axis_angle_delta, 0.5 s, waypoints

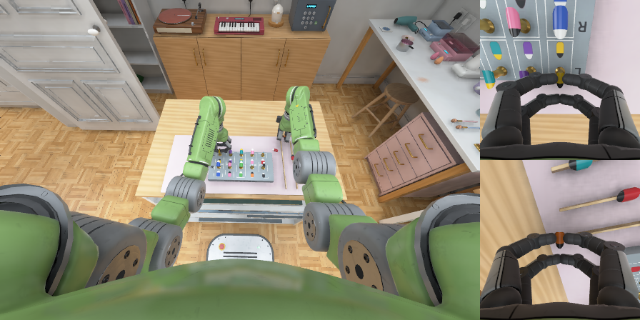R 632 -202 44, 1 3 -100, -98 18 0, 8, tips 19 -12 131, 18 12 131, -18 6 131, -18 -6 131. L 541 107 57, -5 0 -100, 2 100 0, 5, tips 18 10 130, 18 -11 130, -18 -6 131, -18 6 130. Base. Camera 101 0 752, 48 1 -88, 2 -100 0

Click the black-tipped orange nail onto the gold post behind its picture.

right position: -5.3 5.0 1.8; rotation: -0.01 0.03 -1.00 25.5; gripper: 0.0; thumb: 0.0 0.5 -0.3; index: 0.0 -0.9 -0.5; middle: 0.0 -0.7 -0.4; ring: 0.0 0.7 -0.4
left position: -0.2 0.0 0.1; rotation: -0.09 -0.99 -0.11 0.2; gripper: 1.0; thumb: 0.0 0.3 0.0; index: 0.0 -0.3 0.0; middle: 0.0 -0.3 0.0; ring: 0.0 0.3 0.0
base: 0.0 0.0 0.0
